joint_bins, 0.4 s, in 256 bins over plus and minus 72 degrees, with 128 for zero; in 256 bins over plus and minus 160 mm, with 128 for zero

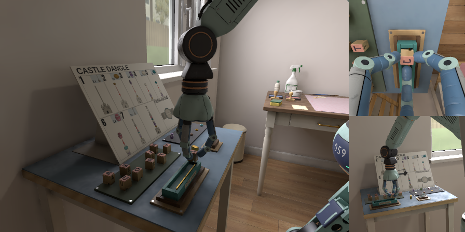R joints -12 40 93 -2 40 -116, 514 116 66, 0 0 -100, -64 76 0, 21, tips 0 -20 146, 17 10 146, -14 8 145. Torso joints 283. Camera 512 582 296, 10 -95 -28, -99 -10 1

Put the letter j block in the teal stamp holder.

128 129 128 128 128 127 11 128 129 128 129 128 128 128 128 128 128
